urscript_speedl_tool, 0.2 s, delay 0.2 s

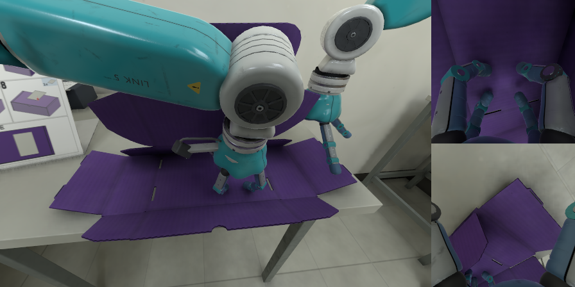R 200 236 302, -2 100 -2, 10 -2 -100, 126, tips 0 -105 99, 104 0 100, 0 104 100, -105 0 98. L 37 252 221, -1 95 30, -77 -20 61, 48, tips 0 32 123, 29 0 122, 0 -29 123, -32 0 123. Base. Head -6 38. Camera 272, 0 61 79, 100 0 0

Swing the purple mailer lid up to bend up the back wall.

speedl(in_tool([0.003, -0.122, -0.086, 0.00, 0.00, 0.00]), a=5) # right
rq_move(0) # right
set_thumb([0.000, 0.000, 0.000]) # right
set_index([0.000, 0.000, 0.000]) # right
set_middle([0.000, 0.000, 0.000]) # right
set_ring([0.002, 0.000, 0.005]) # right
speedl(in_tool([0.000, 0.000, 0.000, 0.00, 0.00, 0.00]), a=5) # left
rq_move(128) # left
set_thumb([0.000, 0.000, 0.000]) # left
set_index([0.005, 0.000, 0.000]) # left
set_middle([0.000, -0.005, 0.000]) # left
set_ring([0.000, 0.000, 0.000]) # left
set_base([0.000, 0.000, 0.00])
set_head([0.00, 0.00])
